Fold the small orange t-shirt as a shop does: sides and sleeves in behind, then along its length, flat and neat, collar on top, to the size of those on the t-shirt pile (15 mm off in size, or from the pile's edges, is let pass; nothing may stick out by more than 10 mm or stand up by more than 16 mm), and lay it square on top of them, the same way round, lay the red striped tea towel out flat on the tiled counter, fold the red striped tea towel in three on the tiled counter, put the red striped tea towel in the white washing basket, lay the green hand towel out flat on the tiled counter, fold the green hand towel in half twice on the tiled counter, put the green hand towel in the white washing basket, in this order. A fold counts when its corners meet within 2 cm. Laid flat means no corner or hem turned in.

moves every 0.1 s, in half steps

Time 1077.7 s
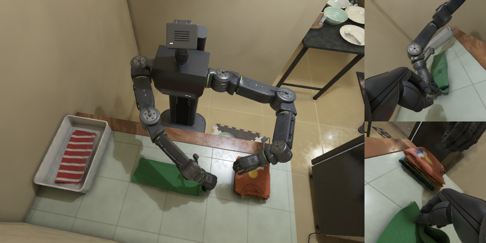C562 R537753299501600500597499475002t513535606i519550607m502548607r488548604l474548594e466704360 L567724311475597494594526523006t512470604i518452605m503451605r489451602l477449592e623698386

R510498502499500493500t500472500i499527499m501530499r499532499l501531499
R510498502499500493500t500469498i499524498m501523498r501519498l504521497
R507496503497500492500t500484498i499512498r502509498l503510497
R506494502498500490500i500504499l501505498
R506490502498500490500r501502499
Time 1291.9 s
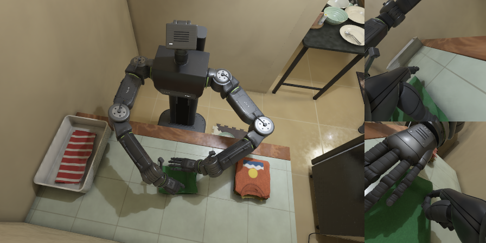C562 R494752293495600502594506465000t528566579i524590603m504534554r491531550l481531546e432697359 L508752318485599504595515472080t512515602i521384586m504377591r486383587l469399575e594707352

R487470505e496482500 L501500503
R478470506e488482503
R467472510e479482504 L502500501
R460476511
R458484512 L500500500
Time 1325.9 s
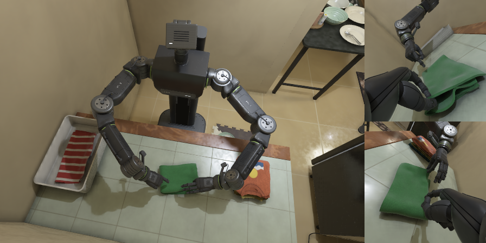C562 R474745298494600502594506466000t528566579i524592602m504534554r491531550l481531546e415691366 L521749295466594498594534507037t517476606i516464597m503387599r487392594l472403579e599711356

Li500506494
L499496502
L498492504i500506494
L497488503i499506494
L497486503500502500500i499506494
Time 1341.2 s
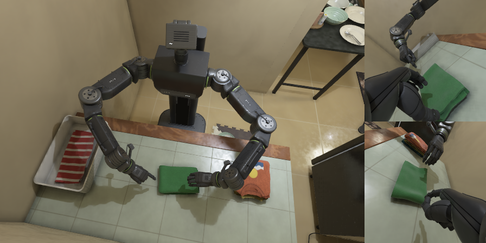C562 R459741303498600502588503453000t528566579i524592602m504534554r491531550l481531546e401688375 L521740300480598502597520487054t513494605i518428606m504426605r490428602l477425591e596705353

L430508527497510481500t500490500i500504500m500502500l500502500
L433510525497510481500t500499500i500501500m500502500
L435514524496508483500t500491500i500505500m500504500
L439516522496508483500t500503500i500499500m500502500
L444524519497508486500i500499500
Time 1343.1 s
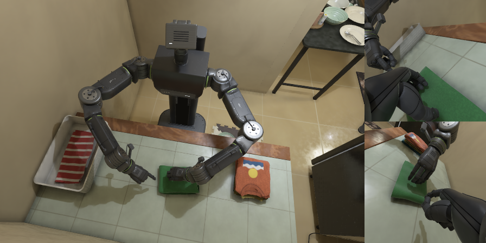C562 R459741303498600502588503453000t528566579i524592602m504534554r491531550l481531546e401688375 L499750306500600500597500476049t513491605i518430606m503429605r490429602l477427592e580704344

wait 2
L499502502e494498498
L499506502e494498498
L499510502501502503500
L501512503
L501512503
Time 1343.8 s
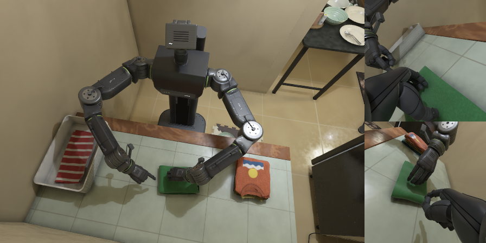C562 R458741303498600502588503453000t528566579i524592602m504534554r491531550l481531546e401688375 L499752306499600500597501475049t513491605i518430606m503429605r490429602l477427592e580704344

L501512503
L499512502
L499510502501500503500
L498510504
L501510503
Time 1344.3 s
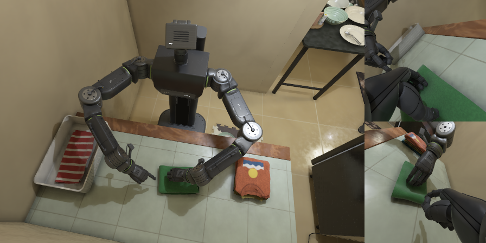C562 R459741303498600502588503453000t528566579i524592602m504534554r491531550l481531546e401688375 L499755306498600501597503475050t513492605i518430606m503429605r490429602l477427592e580706344

L501512503
L501512503
L501510503
L499498502i500500499
hold
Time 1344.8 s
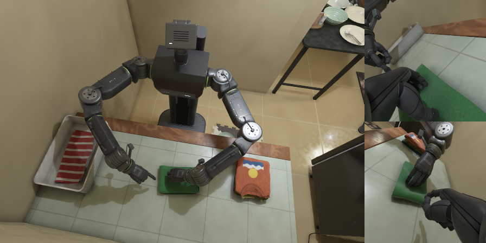C562 R459741303498600502588503453000t528566579i524592602m504534554r491531550l481531546e401688375 L499756307497600501597503475049t512492605i518430605m503430605r490429602l477427592e580707344

hold
L501500503i500499500
hold
Lt500500499m500499500
L501502503500498500500
L500502504500494500500
L502504505500490500500
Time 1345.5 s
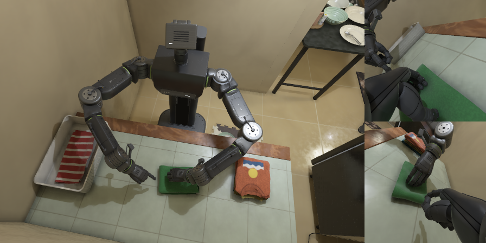C562 R459741303498600502588503453000t528566579i524592602m504534554r491531550l481531546e401688375 L499755307497600501597503477050t512492604i518429605m503429605r490429602l477427592e580707344

L502504505500486500500i500500501
L504504506500482500500t501500501m500499501
L504502506501480498500
L504502506501478498500t502501501
L504504506501478498500
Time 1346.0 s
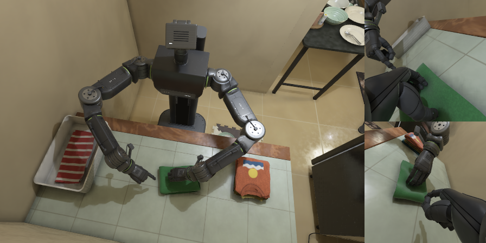C562 R458741303498600502588503453000t528566579i524592602m504534554r491531550l481531546e401688375 L500756307498600500599502490049t511491604i518429606m503428606r490429602l477427592e583706346

L503504508501476498500i499500500m500501500
L506504507501476498500t503502501
L506504507500476500500t503502500
L506504507500478500500
L504504506501478498500t502503500i500498500
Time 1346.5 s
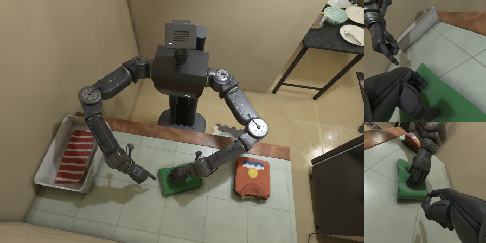C562 R458741303498600502588503453000t528566579i524592602m504534554r491531550l481531546e401688375 L501756308498600500600502506049t512491605i517429606m504429606r490429602l477427592e587704347

L504504506501480498500t501495500i500502500m500503500r500506500l500506500
L504504506499480497500t501490499i500505499m500504499
L503504508500482500500t501492499
L504504506500486500500i500504500m500504500r500504500l500503500
Lt501498500m500504500r500505500l500504500
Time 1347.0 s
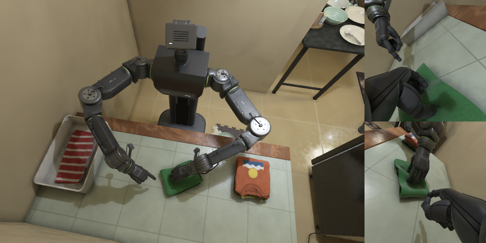C562 R459741303498600502588503453000t528566579i524592602m504534554r491531550l481531546e401688375 L501756309499600500598501519039t512484604i517433605m503433605r490435602l477435592e589703348

L501504503501496498500t501500500
Lr500504500l500503500
Lm500502500
hold
Lt501500501
L501504503500498500500
L503504503500496500500t501502500i500499500m500500501r500498500l500498501
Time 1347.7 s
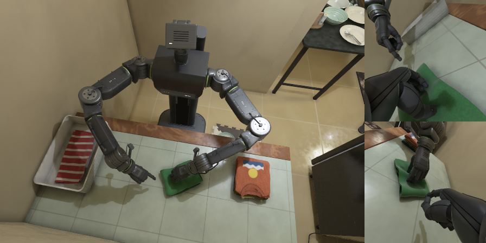C562 R458741303498600502588503453000t528566579i524592602m504534554r491531550l481531546e401688375 L501756309499600500598501520038t512485604i517434605m503435605r490439602l477438592e589702348

L503504503500492500500t501506500i500496500m500496500r500493500l500493501
L504504506500488500500t501508500i500494500m500493500r500489500l500488500
L504504506500486500500t501508500i500494500r500490500
L504502506500484500500t501508500i501495500m500495500r500492499
L504502506500484500500t501507500i501496500m500496500r500494499
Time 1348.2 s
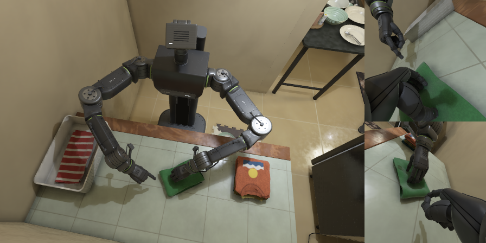C562 R459741303498600502588503453000t528566579i524592602m504534554r491531550l481531546e401688375 L502756310499600499596501528050t512491604i517429605m504428605r490428602l476426592e590702349

L504502506500482500500t501507500
L504504506500482500500i500497500r500500501
L504504506500482500500t502505501m499498501r500502501
L504504506500484500500t502505500
L505502504500484500500t503504500r500502500
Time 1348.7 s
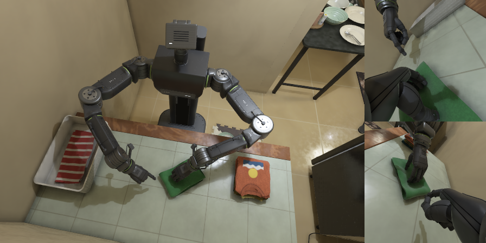C562 R459741303498600502588503453000t528566579i524592602m504534554r491531550l481531546e401688375 L502756310499600499592502539056t511495605i518426605m503426605r490426602l476426592e592701350

L505502504500486500500t502497500i500502500m500501500r500504500l500503500
Lt502486500i500507500m500504500r500506500l500504500
Lt502477497i500512499m500507499
Lt501482497r500504500l500503500
Lt501490498i500508499m500507499r500508500l500507500
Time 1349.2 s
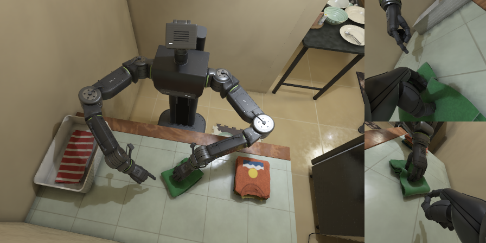C562 R459741303498600502588503453000t528566579i524592602m504534554r491531550l481531546e401688375 L503756311499600499589502545035t513480604i518434605m504431605r490431602l477430592e592700350

Lt500498500i500506500m500507500r500509500l500509500
Lt500501501i500504500r500508500
Lr500506499l500504500
Lm500503500l500503500
L501504503t500501500r500504500
L501498503l501502500
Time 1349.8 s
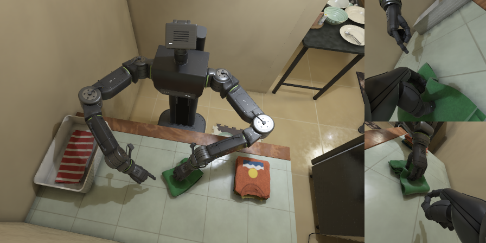C562 R458741303498600502588503453000t528566579i524592602m504534554r491531550l481531546e401688375 L503756311499600499589502545027t513478604i518438605m503438605r490442602l476441592e592700350

Li500502500m500502500
hold
hold
L501498503i500502500l500501500
hold
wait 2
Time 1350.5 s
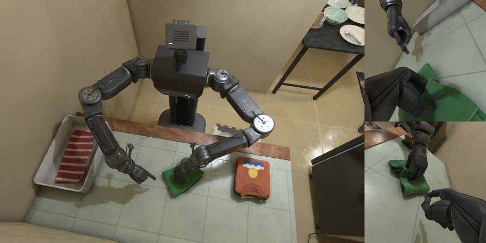C562 R459741303498600502588503453000t528566579i524592602m504534554r491531550l481531546e401688375 L503755311499600499589502545027t513480604i518440605m504439605r490444603l477443592e592700350

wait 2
Lm500501500
Lt500499500
Lr500501500
hold
L501504503t500506501i500495501m500495501r500494500l499493501
L501506503t499515502i500487501m500487501r500484500l499483500
Lt499519501i500483500m500483500r500479500l499482498
L499504502t500517499i500485499m500486499r500484499l501486497
Lt500513498i500490498m500489499
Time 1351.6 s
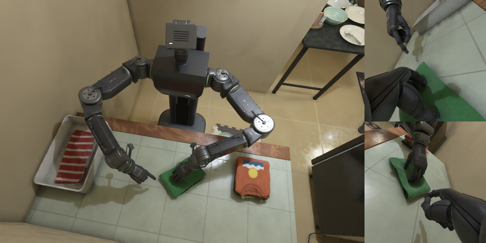C562 R459741303498600502588503453000t528566579i524592602m504534554r491531550l481531546e401688375 L503756311499600499589502545060t512495605i517423606m504423605r490423602l476422591e592700350

Lt501512498i500493499l501497499
Li500495499m500495499l500499500
Lt501507499m500497500
hold
Li501500500m500499500r500499500
Lt500498501i500503501m500500501r500502500l500502501
Lt500490501i500507501m500503500r500504500l500503501
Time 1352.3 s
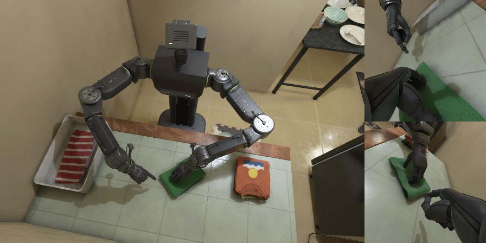C562 R459741303498600502588503453000t528566579i524592602m504534554r491531550l481531546e401688375 L503756311499600499589502545070t513502604i517419605m504419605r490422602l477422591e592700350

Lt500485501i500509501m500505500l500503501
Lt501481500i500510501m500505500
Lt501487500m500504501r500503500l500502500
Lt500494500i500506500m500504501r500505500l500505500
Lt500498499i500505499m500505500r500507500l500506500
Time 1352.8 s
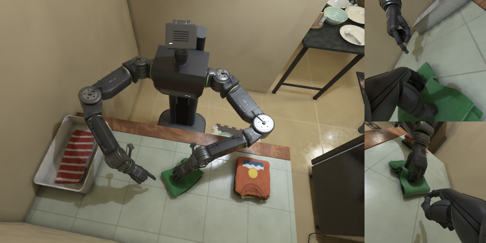C562 R459741303498600502588503453000t528566579i524592602m504534554r491531550l481531546e401688375 L503756311499600499589502545047t513487605i517429606m504426605r490429602l477428591e592700350

Lt500500499r500506500l500505500
Li500503500m500504500r500506500l500504500
Lt500498500i500503500m500503500l500504500
Lt500499500r500504500
L501500503498500506500
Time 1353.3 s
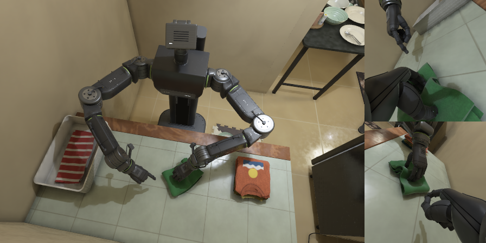C562 R459741303498600502588503453000t528566579i524592602m504534554r491531550l481531546e401688375 L503756311499600499589502545044t513488604i517432605m504430605r490435602l477434591e592700350

L501498503496500509500m500502500l500501500
L503498503494500515500
L503496503493500517500t500499500l500501500
L503496503492500518500r500501500
L503496503491500520500
